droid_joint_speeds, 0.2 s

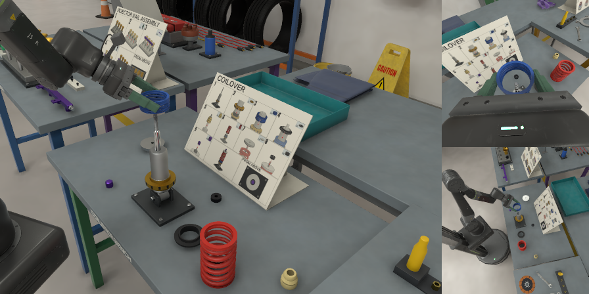R joints 4 23 123 -92 45 -42, 473 -187 337, 35 -74 -57, -90 -43 0, 74. Torso joints 482. Base. Camera -267 -629 724, 80 29 -52, 35 -94 2

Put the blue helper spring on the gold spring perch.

[0.16, 0.56, 0.15, -0.85, 0.03, 1.01, 0.42, 0.001, 0.000, 0.000, 0.00]
